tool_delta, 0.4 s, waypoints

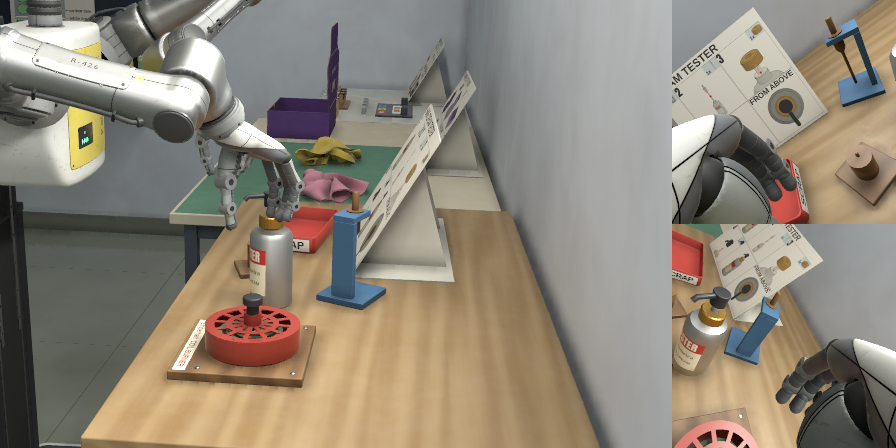R -107 358 1236, 0 100 0, 75 0 66, 62, tips 12 12 134, 25 89 135, 6 90 135, -11 90 132. L -204 403 1702, 0 100 0, -100 0 4, 33, tips 15 -26 134, 25 -75 135, 6 -75 135, -11 -76 132. Base. Camera 577, 1 29 96, 100 -3 0

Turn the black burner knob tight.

done
